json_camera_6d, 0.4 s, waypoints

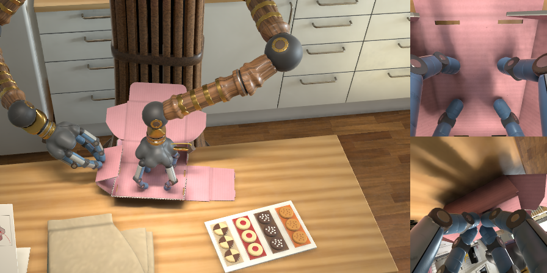R -348 78 1906, 70 51 49, 69 -66 -30, 7, tips 0 -11 177, 14 4 178, 0 16 179, -16 0 179. L -159 134 1955, -4 70 71, 68 54 -49, 79, tips 0 50 179, 49 -1 179, 0 -49 179, -48 0 179. Base. Camera 2365, 5 -70 -71
{"right": {"position": [-0.348, 0.078, 1.906], "rotation": [-0.169, -0.547, 0.820, 0.689, -0.661, -0.299], "gripper": 0.007, "thumb": [0.000, -0.011, 0.177], "index": [0.014, 0.004, 0.178], "middle": [0.000, 0.016, 0.179], "ring": [-0.016, 0.000, 0.179]}, "left": {"position": [-0.159, 0.134, 1.955], "rotation": [0.732, -0.462, 0.501, 0.680, 0.543, -0.492], "gripper": 0.079, "thumb": [0.000, 0.050, 0.179], "index": [0.049, -0.001, 0.179], "middle": [0.000, -0.049, 0.179], "ring": [-0.048, 0.000, 0.179]}, "base": [0.000, 0.000, 0.000]}

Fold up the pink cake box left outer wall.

{"right": {"position": [-0.384, 0.072, 1.905], "rotation": [-0.271, -0.470, 0.840, 0.694, -0.700, -0.168], "gripper": 0.011, "thumb": [0.000, -0.016, 0.179], "index": [0.016, -0.001, 0.179], "middle": [0.000, 0.016, 0.179], "ring": [-0.016, 0.000, 0.179]}, "left": {"position": [-0.160, 0.143, 1.966], "rotation": [0.730, -0.462, 0.504, 0.682, 0.543, -0.491], "gripper": 0.083, "thumb": [0.000, 0.049, 0.179], "index": [0.053, -0.001, 0.181], "middle": [-0.004, -0.054, 0.180], "ring": [-0.055, -0.005, 0.181]}, "base": [0.000, 0.000, 0.001]}
